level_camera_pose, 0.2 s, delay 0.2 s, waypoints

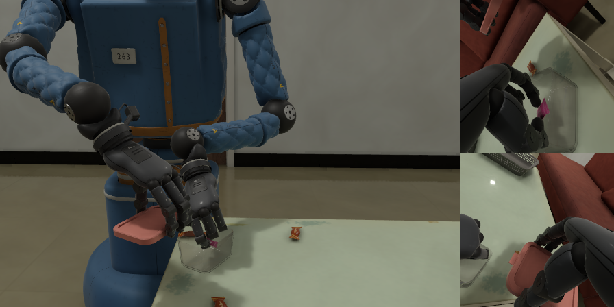R -119 288 653, 9 99 11, 84 -2 -54, 79, tips 17 -2 125, 28 94 126, 6 94 124, -17 94 121. L -39 396 760, 34 94 -6, -6 9 99, 6, tips 17 -29 107, 25 -60 109, 6 -44 69, -13 -41 61. Camera 436, 0 27 96, 100 1 0
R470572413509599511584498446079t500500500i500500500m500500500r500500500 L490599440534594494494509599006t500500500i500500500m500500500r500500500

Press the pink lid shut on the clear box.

R470572413509599512585498447065t502543498i500477501m499483499r500492500 L490599440534594494494509599011t500503500i500496500m500500501r500501502
